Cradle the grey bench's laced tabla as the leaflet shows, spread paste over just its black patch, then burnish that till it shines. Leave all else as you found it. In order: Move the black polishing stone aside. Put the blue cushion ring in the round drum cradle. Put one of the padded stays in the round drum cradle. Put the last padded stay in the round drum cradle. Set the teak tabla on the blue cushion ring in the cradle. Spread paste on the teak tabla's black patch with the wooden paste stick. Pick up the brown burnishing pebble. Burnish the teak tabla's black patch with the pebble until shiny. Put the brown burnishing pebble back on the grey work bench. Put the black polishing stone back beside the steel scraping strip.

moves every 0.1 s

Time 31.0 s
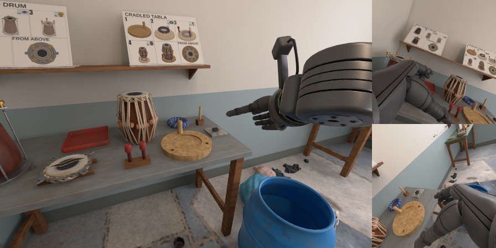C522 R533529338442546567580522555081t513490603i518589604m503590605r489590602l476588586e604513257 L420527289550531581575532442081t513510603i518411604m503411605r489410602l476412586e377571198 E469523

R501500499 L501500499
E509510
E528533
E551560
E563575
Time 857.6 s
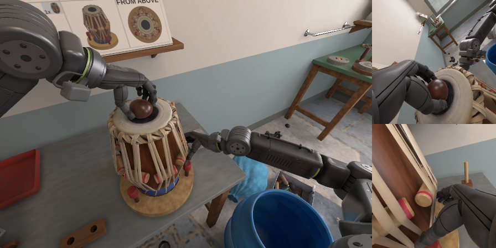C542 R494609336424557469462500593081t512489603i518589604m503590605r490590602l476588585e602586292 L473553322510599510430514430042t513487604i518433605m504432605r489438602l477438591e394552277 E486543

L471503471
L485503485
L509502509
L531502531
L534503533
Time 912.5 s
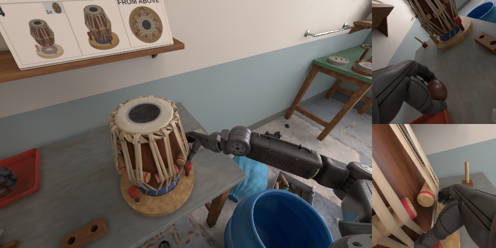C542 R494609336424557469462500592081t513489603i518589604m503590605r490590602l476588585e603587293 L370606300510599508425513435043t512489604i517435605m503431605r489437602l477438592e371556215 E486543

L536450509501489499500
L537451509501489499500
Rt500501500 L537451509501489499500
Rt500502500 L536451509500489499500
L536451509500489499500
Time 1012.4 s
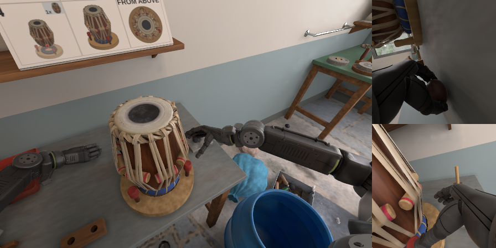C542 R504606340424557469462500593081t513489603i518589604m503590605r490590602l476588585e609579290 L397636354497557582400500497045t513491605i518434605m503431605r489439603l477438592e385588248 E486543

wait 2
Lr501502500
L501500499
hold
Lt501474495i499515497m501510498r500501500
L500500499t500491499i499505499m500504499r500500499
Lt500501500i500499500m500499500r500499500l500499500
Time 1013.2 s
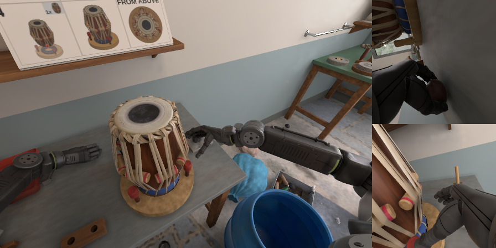C542 R504606340424557469462500593081t513489603i518589604m503590605r490590602l476588585e609579290 L398636354497557582400499497046t512491605i518434605m503431605r490438603l477438592e385589249 E486543

Lt500501500i500499500m500499500r500498500l500498500
Lt500501500i500498500m500498500r500497500l500497500
Lt500501500i500498500m500498500r500497500l500497500
Lt500506499i500495500m500494500r500493500l500493500
Lt500510499i500490500m500490500r500487500l501488499
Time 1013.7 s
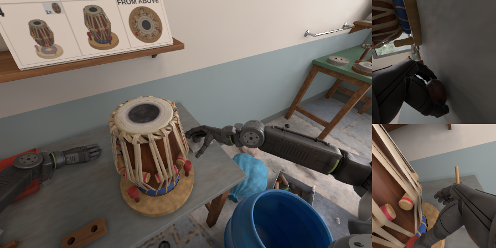C542 R504606340424557469462500593081t513489603i518589604m503590605r490590602l476588585e608579290 L397637354497557582400499497056t513496604i518429605m503426605r490432603l476432592e385589249 E486543

Lt500508500i500490500m500491500r500487499l501488498
Lm500496500r500490499
Lt500500501l500496499
hold
L500498499t500502500i500497500m500498500r500496500l500496499
L501491497l500496498
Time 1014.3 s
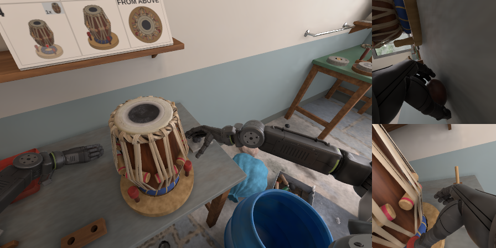C542 R504606340424557469462500593081t513489603i518589604m503590605r490590602l476588585e609579290 L397636354497557582400500497070t512502605i518420605m503420606r490420602l477420590e385589249 E486543

L501483495
L501476493t500501500
L501474493
L500481495
Le499501498
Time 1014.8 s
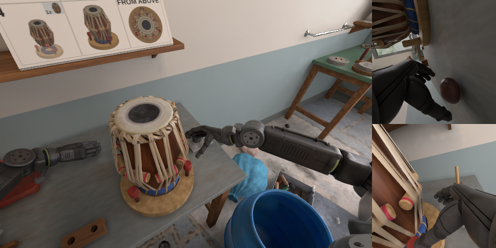C542 R504606340424557469462500593081t513489603i518589604m503590605r490590602l476588585e608579290 L398628352497557582400499497074t512504604i518417605m503418605r490417602l477419589e381584245 E486543

L500496499500499499500t500498500i500501500r500501500l499499499e503507499
L501497499498495497500t500499500m500501500e502507497
L501496499497490494500
L502496500496486491500
L502496500496483489500
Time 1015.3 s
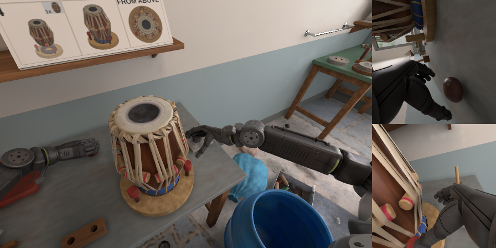C542 R504605340424557469462500593081t513489603i518589604m503590605r490590602l476588585e609579290 L398626352493560580401505487072t512503605i518418605m503418605r490418602l477421590e381586243 E486543

L502496500496482489500
L501496500495481489500
L501495501495481489500
L502496501495481489500
L502496501495481489500e492478504
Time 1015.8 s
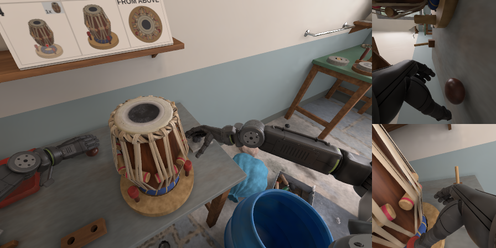C542 R504605340424557469462500593081t513489603i518589604m503590605r490590602l476588585e609579290 L398625352482568571411519459072t512503605i518418605m503419605r490418602l477421590e379582241 E486543

L502496501495481489500e492472507
L500495501495482489500e493472509
L502495501495483489500e496481506
L503495501495483489500e501502501
L503495501495482489500e505518497
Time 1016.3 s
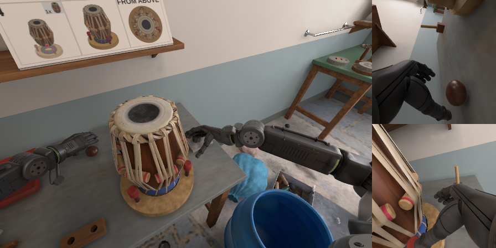C542 R504606340424557469462500593081t513489603i518589604m503590605r490590602l476588585e608579290 L398624352476576560428528436072t512503605i518418605m503419605r490418602l477421590e377574243 E486543

L501496502495480489500
L499496502496480489500
L499496502496480489500
L499496502496480489500
L500496502495480489500
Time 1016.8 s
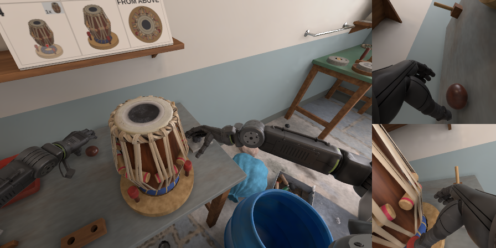C542 R504606340424557469462500593081t513489603i518589604m503590605r490590602l476588585e608579290 L398623353474584547455532417072t512503605i518418605m503419605r490418602l477421590e380584242 E486543

L500496502495480489500
L500496502495481489500
L501496502495481489500
L500496502495481489500
L501496502495481489500
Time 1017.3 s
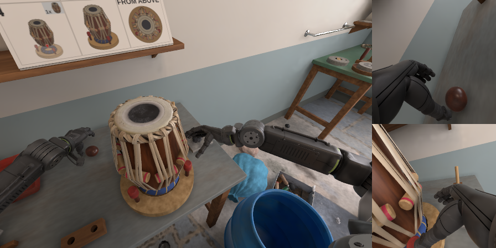C542 R504606340424557469462500593081t513489603i518589604m503590605r490590602l476588585e608579290 L398622354478592533486530406072t512503605i518418605m503419605r490418602l477421590e384589245 E486543

L500496502495481489500
L500496502495481489500
L500496501495481489500
L500496501495481490500
L500496501495481490500
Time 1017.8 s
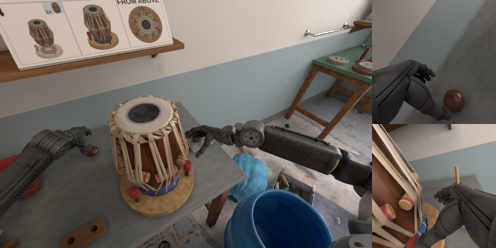C542 R504606340424557469462500593081t513489603i518589604m503590605r490590602l476588585e608579290 L398621354486597520518523404072t512503605i518418605m503419605r490418602l477421590e388592251 E486543

L500497502495482490500
L499497501496486492500
L500498501497490494500
L500498500499494497500
hold
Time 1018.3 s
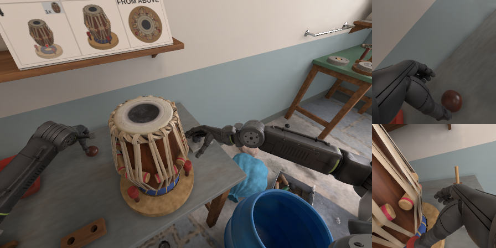C542 R504606340424557469462500593081t513489603i518589604m503590605r490590602l476588585e608579290 L398620355494599513539514409072t512503605i518418605m503419605r490418602l477421590e391593255 E486543

L500499499500499500500
hold
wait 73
L499500499500503500500
L499500499500507500500
L499501499500514500500
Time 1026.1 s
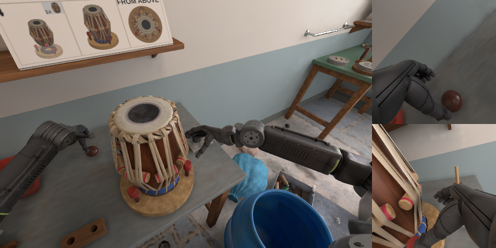C542 R504606340424557469462500593081t513489603i518589604m503590605r490590602l476588585e608579290 L398620355494599513539514409072t512503605i518418605m503419605r490418602l477421590e390592255 E486543

L499502499500519500500
L499502499500522500500
L498502499500523500500
L499502499500523499500
L498503499500524499500
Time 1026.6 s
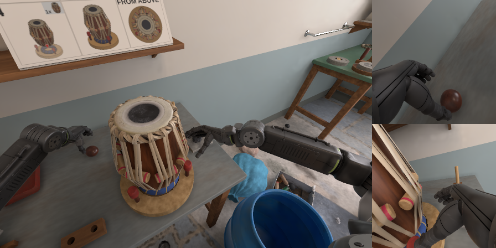C542 R504606340424557469462500593081t513489603i518589604m503590605r490590602l476588585e608579290 L398621355498599513511514401072t512503605i518418605m503419605r490418602l477421590e387590253 E486543

L499503499500524499500
L499503499501523500500t500498500i500502500m500502500r500502500l500498499
L499505499501519500500t500495501i500503501m500501500
L499509499500515500500t500498500i500502500m500502500e501497505
L500514499500509500500t500495501i500503501
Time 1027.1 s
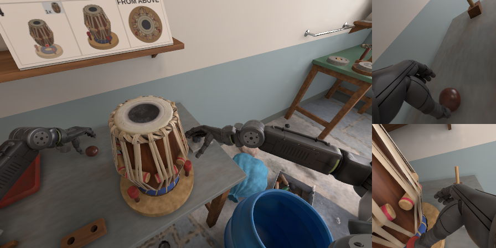C542 R504606340424557469462500593081t513489603i518589604m503590605r490590602l476588585e608579290 L398624355503599513476514404067t513500605i518421606m503420605r490419602l478421590e386588253 E486543

L500517499t500501500i500500499
L500513499i500499500
hold
L501502499t500501499
hold
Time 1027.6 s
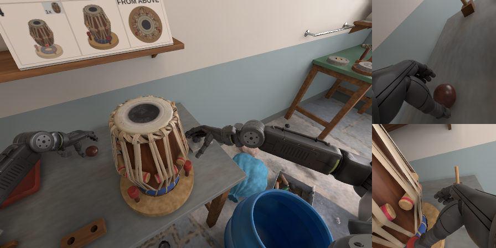C542 R504606340424557469462500593081t513489603i518589604m503590605r490590602l476588585e609579290 L398629355504599513473514405067t512500605i518420606m503421605r490420602l477421590e387589253 E486543

hold
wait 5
L500505499t500498500i500502500m500502500r500502500l499500500
L500511498t500495501i500501500m500501500
L501516498t500490501i499503501m500502500r500502500
L501516498t500498500i500499500m501500500
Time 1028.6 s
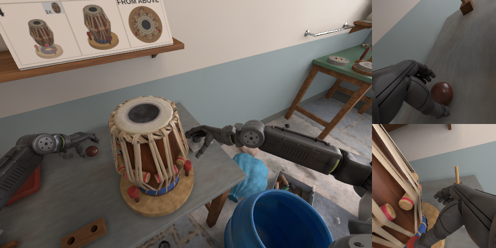C542 R504606340424557469462500593081t513489603i518589604m503590605r490590602l476588585e608579290 L398632355504599513473514405062t513496605i518422606m503422605r490421602l477422591e388590253 E486543

L501511498t500503500i500501500m500501500
Li500500499
hold
hold
Lt500497500i500504500m500505500r500504500l500505501
Li500505500l500505501
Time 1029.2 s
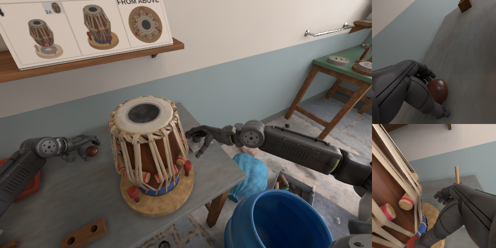C542 R504606340424557469462500593081t513489603i518589604m503590605r490590602l476588585e608579290 L398635355504599513473514405063t512499605i518423605m503423605r490422602l477423591e388591253 E486543

Li500505500m500505500r500504500l500505501
Lt500497500i500505500m500505500r500505500l500502499
Lt500497500i500505500m500505500r500505500
Li500505500m500505500r500505500
Lt500497500i500505500m500502500r500505500l499502499
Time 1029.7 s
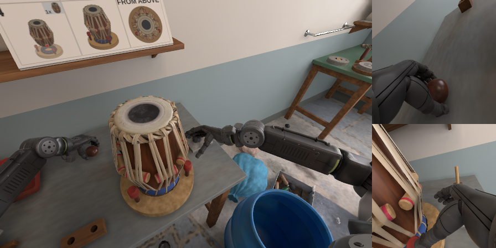C542 R504606340424557469462500593081t513489603i518589604m503590605r490590602l476588585e608579290 L398635355504599513473514405051t512494605i518431605m503431606r490430602l477430592e388591253 E486543

Lt500497500i500505500m500500499r500505500l500505500
Lt500497500i500505500m500499500r500505500l500506500
Lt500496500i500499500m500499500r500505500l500506500
Lt500501500i500501500l500502500
Lt501488499i500507499m500504499
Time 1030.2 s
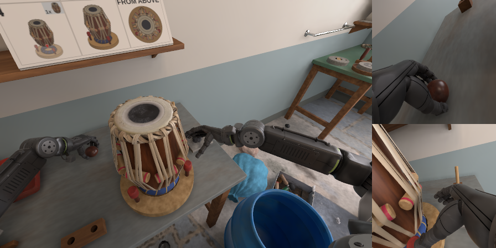C542 R504606340424557469462500593081t513489603i518589604m503590605r490590602l476588585e608579290 L398635355504599513473514405048t512492605i518433605m503431605r490437602l477437592e388591253 E486543

Lt502476496i500514498m500508499
Lt503467492i499518496m500510498
Lt502469492i499518496
Lt502467491i499522495m501512498r500504500l500503500
Lr500505499
Lr500505499
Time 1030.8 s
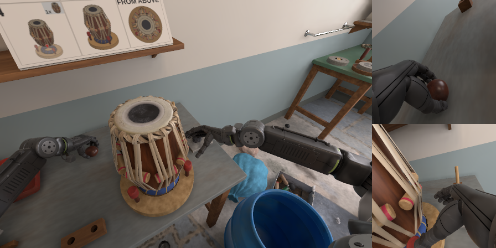C542 R504606340424557469462500593081t513489603i518589604m503590605r490590602l476588585e608579290 L398635355504599513473514405042t513489605i518435605m503433605r490438603l477438592e388591253 E486543

Lt501470492i499520495m500510497
Lt500476495i499516497m500508498r500503499
hold
hold
Lr501502500
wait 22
L500495499
L500491499
L500488499
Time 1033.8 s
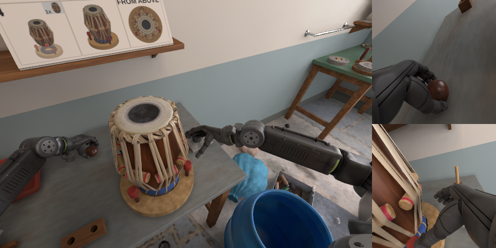C542 R504606340424557469462500593081t513489603i518589604m503590605r490590602l476588585e609579290 L398634355504599513473514405043t513490605i518435605m503434605r490439602l477439592e388591253 E486543

L500488499
L500491499
Lt500472493i499518496m501509498r500503499
L501497499t500469492i499519496m501510498r500504499
Lt501466490i499521494m501511497
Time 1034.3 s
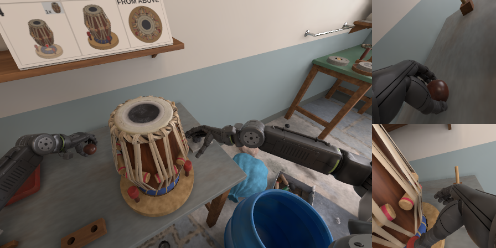C542 R504606340424557469462500593081t513489603i518589604m503590605r490590602l476588585e609579290 L398631355504599513473514405042t512490605i518435605m503434605r489439602l477439592e388590253 E486543

hold
hold
Li499520495
hold
hold
hold
hold
hold
hold
hold
hold
hold
hold
Lt503466491
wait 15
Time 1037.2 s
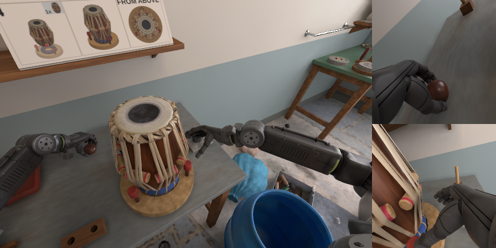C542 R504606340424557469462500593081t513489603i518589604m503590605r490590602l476588585e609579290 L398631355504599513473514405042t512490605i518436605m503434605r489439602l477439592e388590253 E486543

Lt504466490r501504499
hold
hold
R494503496 L500490499
R488505494 L501480498500501500500
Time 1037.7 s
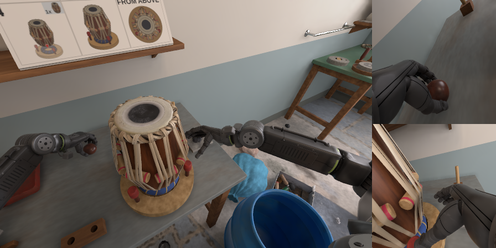C542 R503606340424557469462500593081t513489603i518589604m503590605r490590602l476588585e608579290 L398630355504599513473514405042t514490605i517436605m503434605r490440602l477439592e387589253 E486543

R486506493501500501500 L504470497
R488504493 L509463494500502500500
R491503494 L515458490500504500500t501466490m500510498
R492502495500500500500 L521453487500506500500
R492502496 L524451485500507500500
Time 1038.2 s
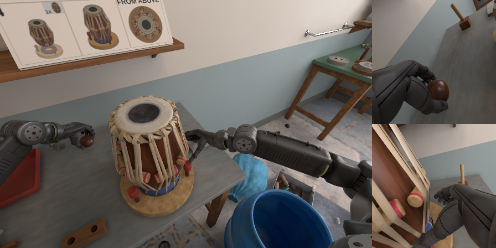C542 R499608338424557469462499592081t513489603i518589604m503590605r490590602l476588585e606583291 L402615352504599513469514406042t514489605i517436605m503434605r490440602l477439592e384585252 E486543

R493502496 L526450484500507500500
R493501496 L526450484500507499500
R493501496 L526449483500507499500e494482504
R493501496 L526449484500508499500e495481506
R494501496 L527450483500508500500t500466490e497480509
